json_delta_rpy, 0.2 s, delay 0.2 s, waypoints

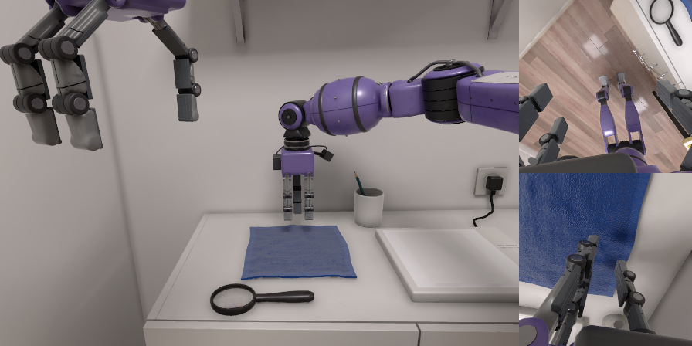R 631 -544 74, -1 1 -100, 45 -89 -1, 31. L 549 -5 375, 0 0 -100, 0 -100 0, 128. Camera 286 210 423, 50 -82 -28, -86 -51 -5

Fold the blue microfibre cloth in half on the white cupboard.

{"right": {"position": {"x": 21.8, "y": -18.7, "z": 1.9}, "rotation": {"roll": -0.8, "pitch": -0.4, "yaw": 0.1}}, "left": {"position": {"x": -0.1, "y": 0.0, "z": 0.5}, "rotation": {"roll": 0.0, "pitch": 0.1, "yaw": 0.0}}}
